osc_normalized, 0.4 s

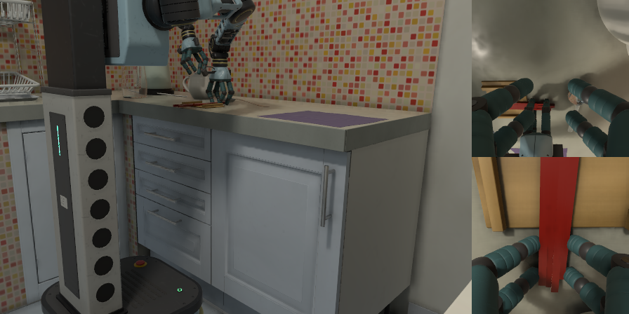R 493 74 649, 0 0 -100, -1 100 0, 22, tips 19 -16 130, 19 23 131, -19 20 131, -19 -18 131. L 520 251 768, 0 -34 -94, 100 -1 1, 32, tips 19 24 131, 19 -24 131, -19 -24 131, -19 24 131. Base. Camera -567 -1089 784, 69 69 -22, 71 -70 1

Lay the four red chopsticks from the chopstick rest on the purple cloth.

[0.002, -0.032, 0.252, 0.000, 0.000, 0.000, 0.87, 0.000, 0.000, 0.000, 0.000, 0.000, 0.000, 0.000, 0.000, 0.000, 0.000, 0.000, 0.000, 0.000, 0.000, 0.000, 0.000, 0.000, 0.000, 0.42, 0.000, 0.000, 0.000, 0.000, 0.000, 0.000, 0.000, 0.000, 0.000, 0.000, 0.000, 0.000, 0.000, 0.000, 0.000]
